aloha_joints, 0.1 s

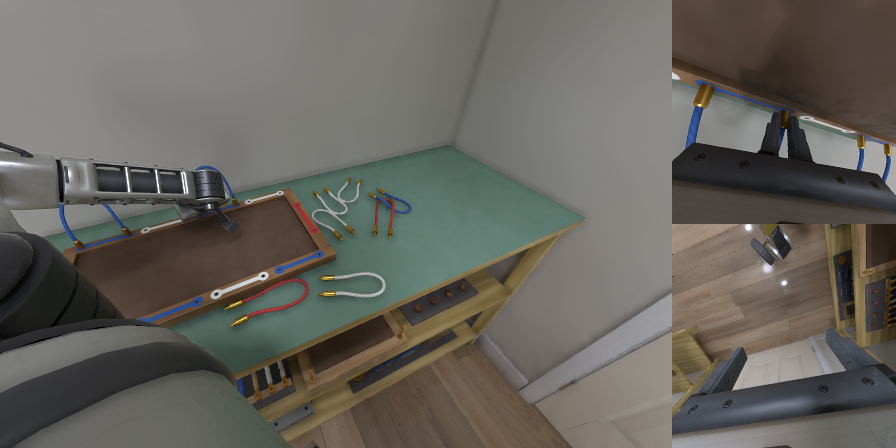R joints -3 135 6 132 -53 63 -109, 300 -290 1054, 0 0 -100, 56 83 0, 110. L joints 89 94 -117 102 -147 72 -68, 324 648 887, 12 73 -67, -99 16 0, 11. Torso joints 418. Base. Head 35 41. Camera 109 49 1299, 61 44 -66, 58 -81 0
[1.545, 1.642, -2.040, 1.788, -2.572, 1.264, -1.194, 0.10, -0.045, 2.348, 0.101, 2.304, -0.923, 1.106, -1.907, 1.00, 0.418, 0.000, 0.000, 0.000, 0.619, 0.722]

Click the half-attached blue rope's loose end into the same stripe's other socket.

[1.546, 1.649, -2.038, 1.794, -2.582, 1.264, -1.189, 0.26, -0.044, 2.347, 0.099, 2.305, -0.925, 1.105, -1.907, 1.00, 0.419, 0.000, 0.000, 0.000, 0.619, 0.722]
